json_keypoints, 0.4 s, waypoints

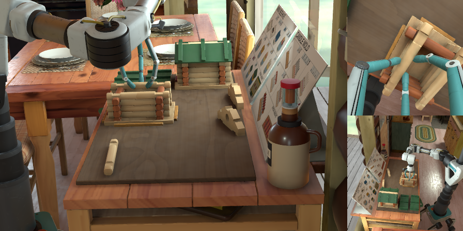R 425 -226 99, 0 0 -100, -42 -91 0, 31, tips 0 -16 202, 21 13 199, -21 13 199. Base. Camera -116 -1828 620, 35 87 -35, 92 -39 -4
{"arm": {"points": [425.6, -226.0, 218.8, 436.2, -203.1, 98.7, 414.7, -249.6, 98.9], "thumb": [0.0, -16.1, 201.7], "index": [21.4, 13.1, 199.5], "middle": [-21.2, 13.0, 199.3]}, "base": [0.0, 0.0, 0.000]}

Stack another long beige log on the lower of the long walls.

{"arm": {"points": [425.6, -226.2, 224.1, 437.2, -201.1, 104.0, 413.4, -252.3, 104.3], "thumb": [0.0, -18.5, 201.8], "index": [24.5, 15.0, 200.0], "middle": [-23.4, 13.8, 199.6]}}
